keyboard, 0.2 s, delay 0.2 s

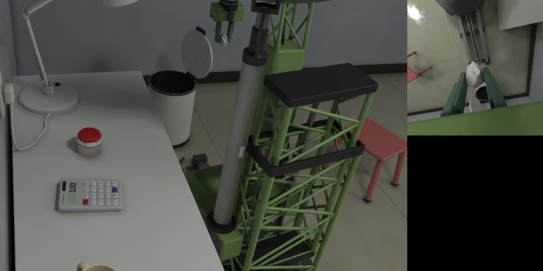R 163 769 1659, 0 100 0, -95 0 -31, 32. Base. Camera 1650, 7 58 81, 99 -12 0

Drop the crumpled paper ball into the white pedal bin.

> a11 f15 w40 x5
